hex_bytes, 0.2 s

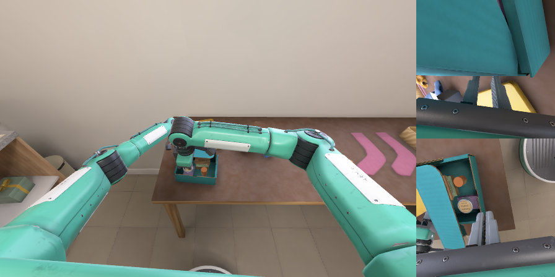R -75 527 378, 1 99 13, -9 13 -99, 3. L -70 689 586, 62 76 -20, -56 61 56, 20. Base. Head 3 44. Camera 742, 0 70 71, 100 0 0

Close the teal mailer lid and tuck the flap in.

7F16BC72177780F7FFF09800800800800800800D0A800800800800800
